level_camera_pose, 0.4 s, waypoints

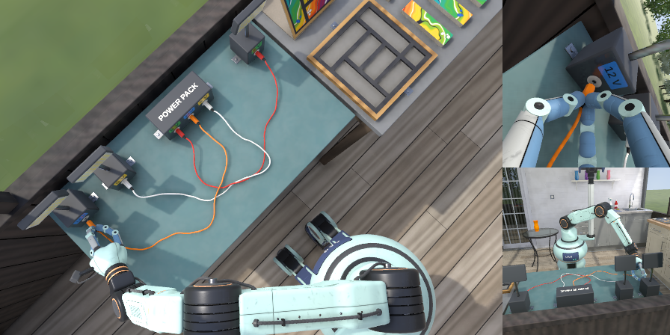R -435 1050 -29, -58 47 66, 50 -44 75, 3, tips 0 -10 146, 6 3 145, -8 7 146. Base. Camera 1914, 0 99 14, 100 0 0
R391762243442547566550456575003t500500500i500500500m500500500 B500500500

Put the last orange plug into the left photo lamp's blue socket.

R388762246441544567551455574000t500505498i497499499m505495497
